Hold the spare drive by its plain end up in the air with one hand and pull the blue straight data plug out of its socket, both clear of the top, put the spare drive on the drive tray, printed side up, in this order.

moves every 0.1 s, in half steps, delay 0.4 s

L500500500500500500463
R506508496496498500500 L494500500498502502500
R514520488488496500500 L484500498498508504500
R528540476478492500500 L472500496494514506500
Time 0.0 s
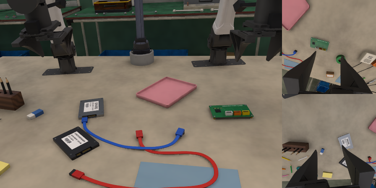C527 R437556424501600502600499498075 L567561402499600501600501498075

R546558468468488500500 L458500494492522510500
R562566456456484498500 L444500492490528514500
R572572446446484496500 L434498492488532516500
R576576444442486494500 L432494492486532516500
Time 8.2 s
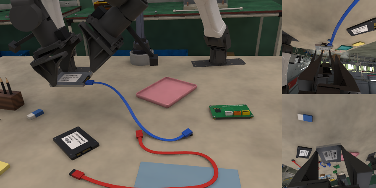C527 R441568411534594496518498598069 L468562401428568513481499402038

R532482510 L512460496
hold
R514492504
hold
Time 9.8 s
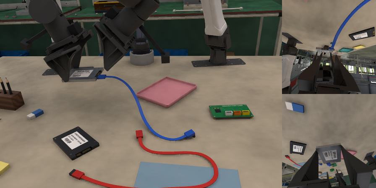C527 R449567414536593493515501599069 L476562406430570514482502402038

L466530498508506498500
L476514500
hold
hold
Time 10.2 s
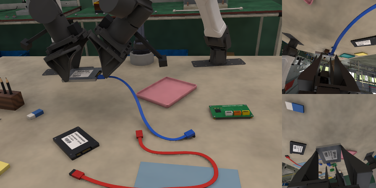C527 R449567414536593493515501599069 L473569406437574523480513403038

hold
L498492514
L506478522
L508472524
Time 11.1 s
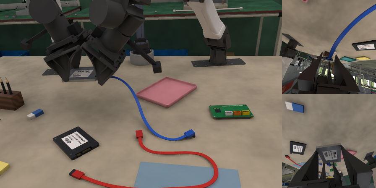C527 R449567414536593493515501599069 L472571406438575525480516403038

hold
hold
L492458506494504510500
L486446502490504512500
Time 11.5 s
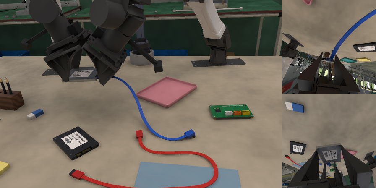C527 R449567414536593494515501599069 L472571406439575526480517403038

L484442502490504514500
L484442502
L484444502490504514500
hold
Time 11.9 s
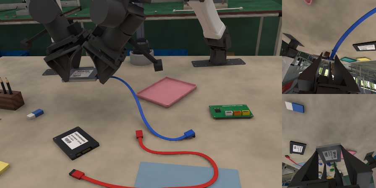C527 R449567414536593494515501599069 L472570406438575525480516403038

hold
L488458504492504510500
hold
hold
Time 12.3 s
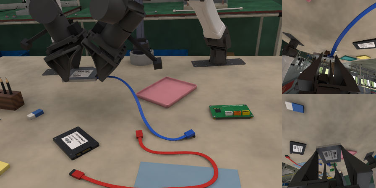C527 R450567414536593494515501599069 L472568406437574524479514403038

L486488500498504506500
L484510496500504502500
L482518496502504502500
L484524496
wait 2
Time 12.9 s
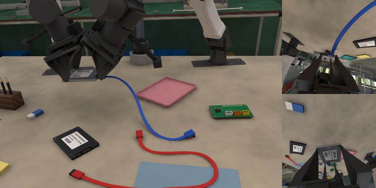C527 R450567414536593494515501599069 L471567406437574524479514403038

hold
hold
L490506504502502502462
hold
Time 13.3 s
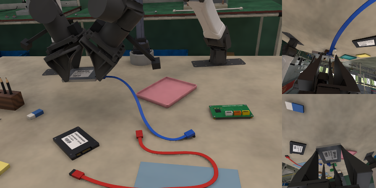C527 R450567414536593494515501599069 L470569405437574524479514403038

hold
hold
hold
hold
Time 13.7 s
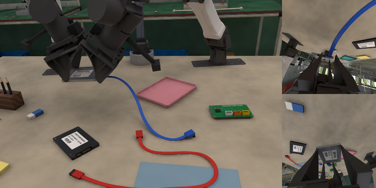C527 R450567414536593494515501599069 L470569405437574524479514403023

R490496512500502504500 L508512498502500494500
R468500520504506512500 L528520494502496486500
R450502528508510520500 L548526490504492480500
R432504536512512530500 L566532488504490472500
R416506544516514536500 L584536486506486464500
R398508550520518544500 L604542486508484456500
R380506560524520554500 L624546484510480450500
R364506568526522560500 L640550480510478444500
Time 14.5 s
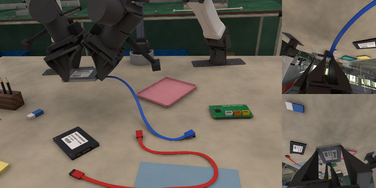C527 R448567415535594494516500599069 L472570405438575524480515403015

R362506568526522562500 L642550480510478442500
R364504566
hold
hold
R476492520 L528524512
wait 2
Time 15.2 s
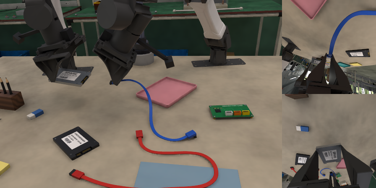C527 R434569421514599501525495597069 L486573401450584521493520402014

hold
hold
hold
hold
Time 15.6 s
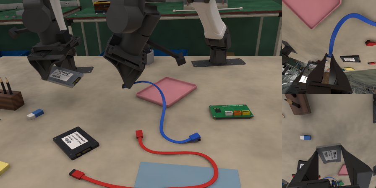C527 R431568422509600503525495597069 L489574401454586521495521402014

hold
hold
hold
hold
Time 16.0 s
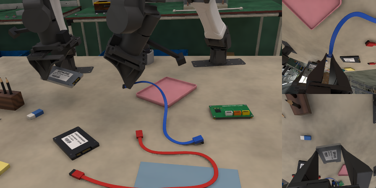C527 R431568422509600503525495597069 L489574401454586521495521402014

hold
hold
hold
hold
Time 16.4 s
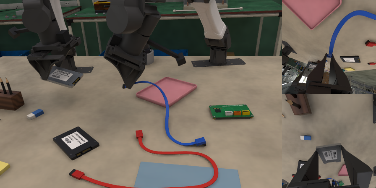C527 R431568422509600503525495597069 L489574401454586521495521402014

hold
hold
hold
hold
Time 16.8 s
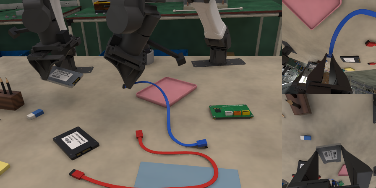C527 R431568422509600503525495597069 L489574401454586521495521402014

hold
hold
hold
hold
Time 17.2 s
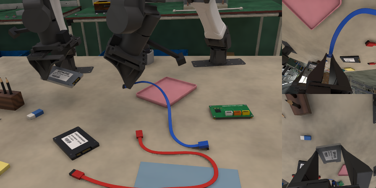C527 R431568422509600503525495597069 L489574401454586521495521402014

hold
hold
hold
hold
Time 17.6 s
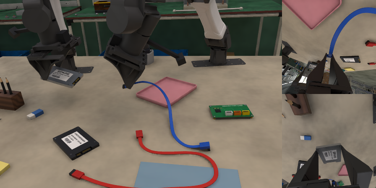C527 R431568422509600503525495597069 L489574401454586521495521402014

hold
hold
R496494508 L478526508498502494500
R498494508 L448536510494504494500
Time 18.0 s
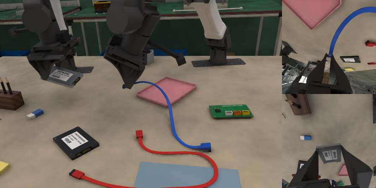C527 R431568422509600503525495597069 L489574401454586521495521402014

R500494506500500502500 L412554510488504496500
R504492506 L382572508484504498500
R504492504500498500500 L378588500482500500500
R506492502 L388592492480496502500
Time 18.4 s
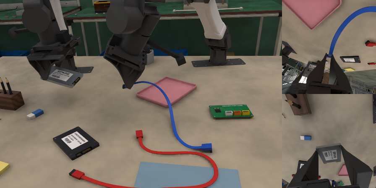C527 R431568422509600503525495597069 L488574402455587521494520402014

R508492500500496500500 L416588486
R510492498 L440578482486492502500
R510492498 L460562482
R510492496 L476550484
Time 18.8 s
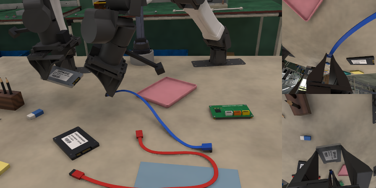C527 R432568423509600504525494597069 L472584405456588518490515402014

hold
L496536494
hold
R504492496500498500500
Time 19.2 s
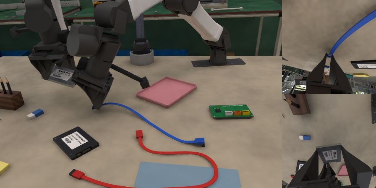C527 R432568423509600504524494597069 L465591404454588512491509401014

hold
hold
L504532504502498494518
R504496498
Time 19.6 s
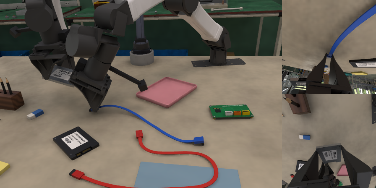C527 R433568423509600504523494597069 L464591403453588511492508401014

hold
hold
hold
hold
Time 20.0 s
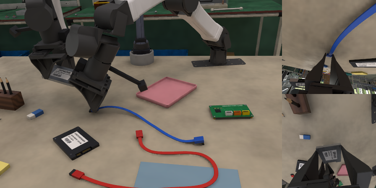C527 R433568423509600504523494597069 L463592403453588510492508401032

L504526502
L506504496500496498500
L510480482496494502500
L528452456492488506500
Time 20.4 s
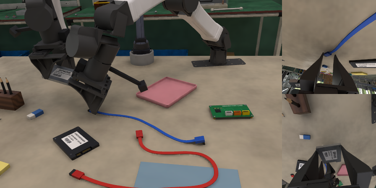C527 R433568423509600504523494597069 L464592402453588510493508401032

R508496496500496500500 L548426428488480510500
R524494486500490498500 L576406396484472512500
R544494474500480494500 L596396374484466514500
R572494460500466490500 L612404374484464512500
R594500452500456486500 L618424388488464508500
R612502454502448484500 L620442404490466506500
R622504460502444484500 L622450412492466504500
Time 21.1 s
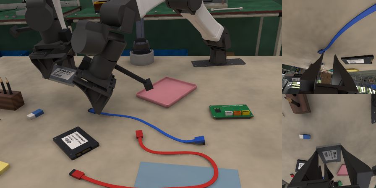C527 R434568422509599504521494598069 L471585392449586502502504400032

R626508470504444482500 L626456416492466502500
R628512480504444482500 L628460416492466502500
R632516488506444482500 L636464420492466502500
R636518494506442482500 L638466426494466502500
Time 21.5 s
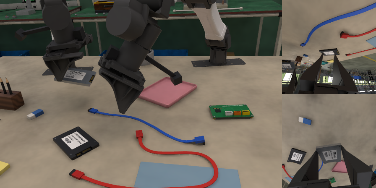C527 R448568415513599505500495600069 L489578375447584489520500402032

R642520502506442482500 L628466438494470502500
R646522510506442482500 L606464454494476502500
R646526522506442482500 L570464474494484502500
R644532530506444482500
